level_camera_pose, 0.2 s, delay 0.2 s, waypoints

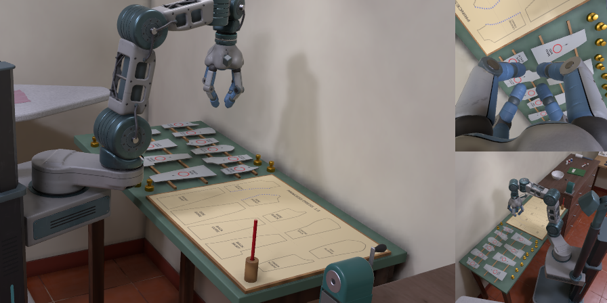R 19 534 1811, 0 100 0, -75 0 66, 30, tips 0 -24 158, 25 0 157, 0 25 157, -24 0 157. Base. Camera 770, 2 35 93, 100 -7 0
R505634703500600500425500566030t500500500i500500500m500500500r500500500 B500500500

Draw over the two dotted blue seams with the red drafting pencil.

R505633703500600500425500566030 B520498392
